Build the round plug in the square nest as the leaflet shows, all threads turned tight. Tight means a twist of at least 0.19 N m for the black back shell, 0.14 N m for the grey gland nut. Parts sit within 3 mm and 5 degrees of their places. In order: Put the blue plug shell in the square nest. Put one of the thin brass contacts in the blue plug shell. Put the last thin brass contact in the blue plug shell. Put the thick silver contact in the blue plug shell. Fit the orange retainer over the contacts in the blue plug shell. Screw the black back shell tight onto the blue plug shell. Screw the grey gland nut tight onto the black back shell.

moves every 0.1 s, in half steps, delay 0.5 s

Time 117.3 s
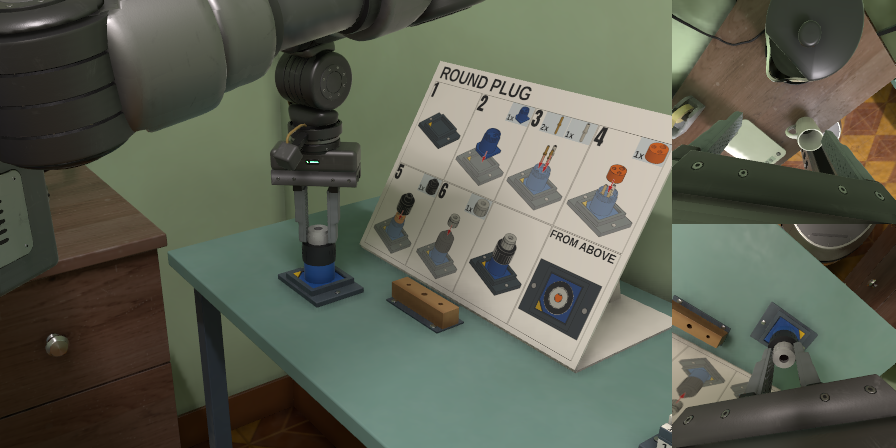C523 R491607493500600500401500515028e520516445 L336558534500600500591500458110e292465495

R501498498e501492498
R500494500
R500486500
R498480499e499480497
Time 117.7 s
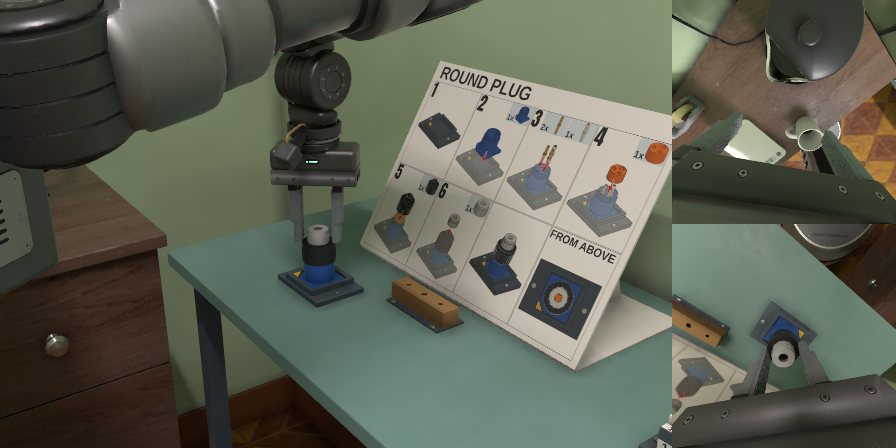C523 R490607494500600500401500515040e519516446 L336558534500600500591500458110e292465495

R499470497e495462497
R497460496e496458494
R492452489500500500540e498458490
R484444483500502500540
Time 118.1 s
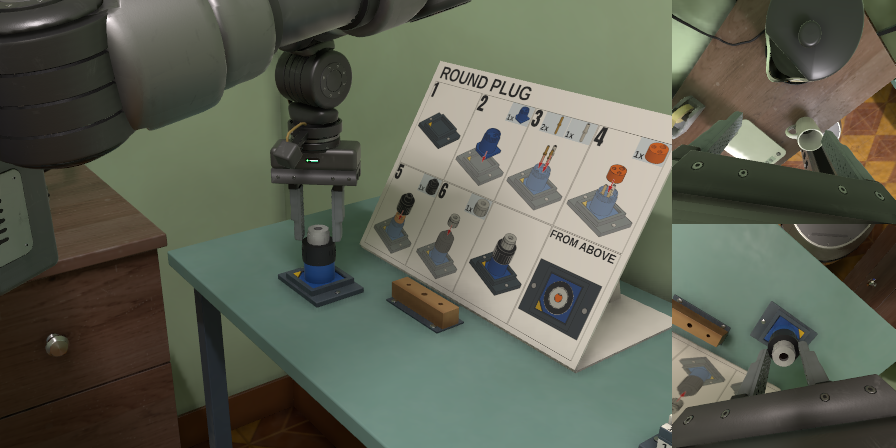C523 R490606494500600500401500515040e519515445 L336558534500600500591500458110e292465495

R474438475500500500540e496448485
R466434468500500500540e492436483
R464436463500500500540e491438482
R467442467500500500537
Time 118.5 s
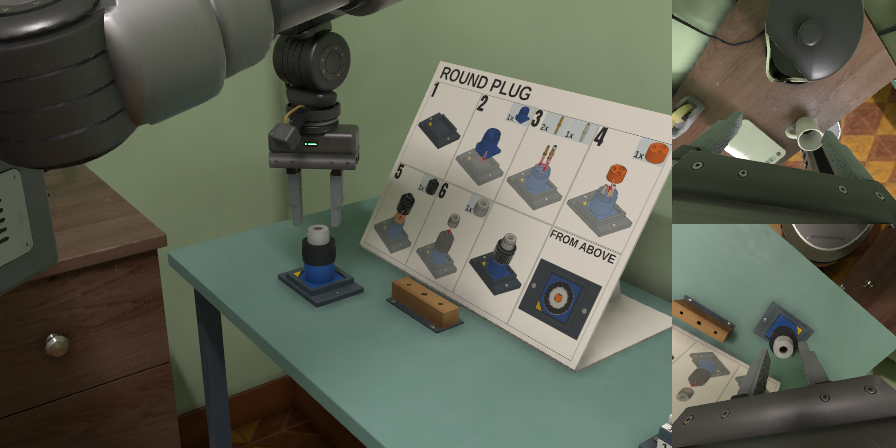C523 R490600493500600500401500515040e519509445 L336558534500600500591500458110e292465495

R474458475
R484474483
R491486491
hold
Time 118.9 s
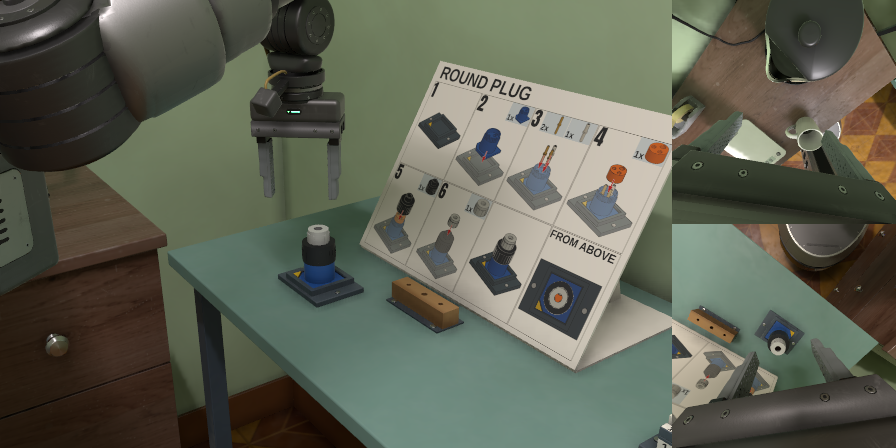C523 R485588488500600500401500515080e518499442 L336558534500600500591500458110e292465495

hold
hold
hold
hold
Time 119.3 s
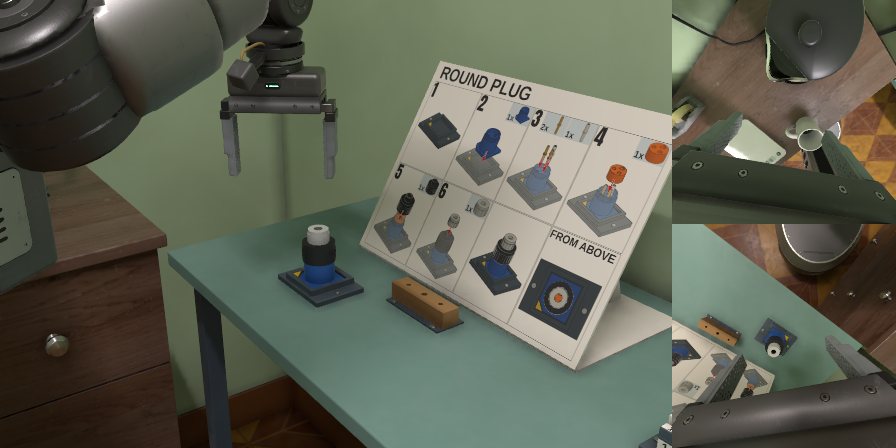C523 R480580483500600500401500515110e517492439 L336558534500600500591500458110e292465495

hold
hold
hold
hold
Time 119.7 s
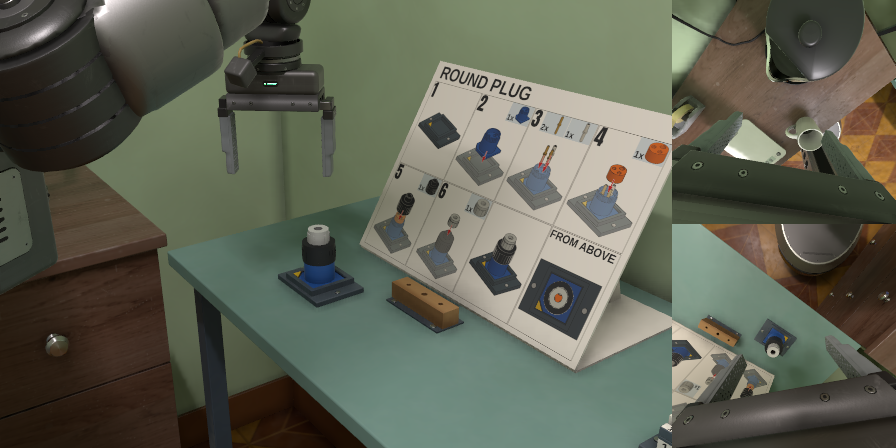C523 R480580483500600500401500515110e517491439 L336558534500600500591500458110e292465495

hold
hold
hold
hold
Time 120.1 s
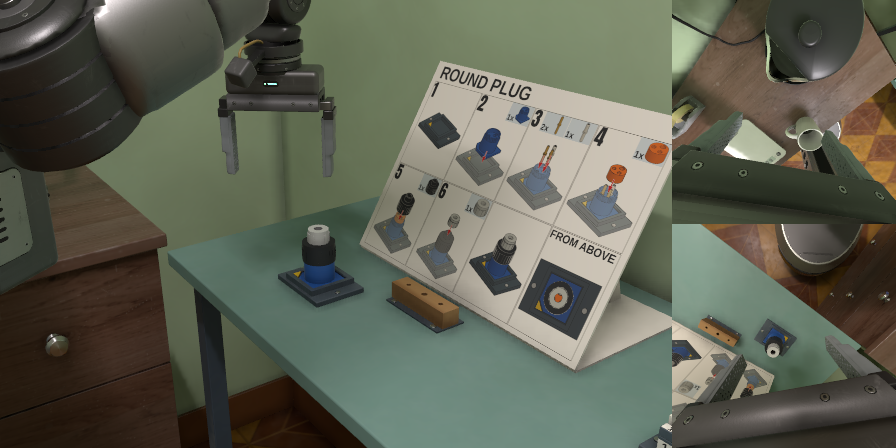C523 R480580483500600500401500515110e517491439 L336558534500600500591500458110e292465495

done
